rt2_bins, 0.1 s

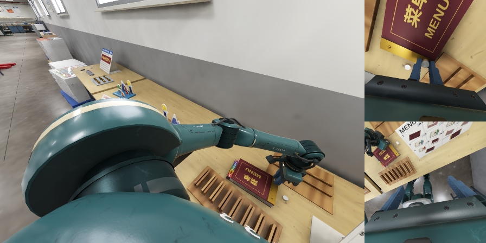R 375 -182 457, 0 0 -100, 0 -100 0, 110. L 570 65 50, 1 0 -100, 84 55 1, 20. Base. Head 59 40. Camera 73 73 602, 40 65 -64, 86 -52 0

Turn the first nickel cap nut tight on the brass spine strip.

0 128 128 128 128 128 128 0 128 128 128 129 128 86 255 128 128 128 128 128
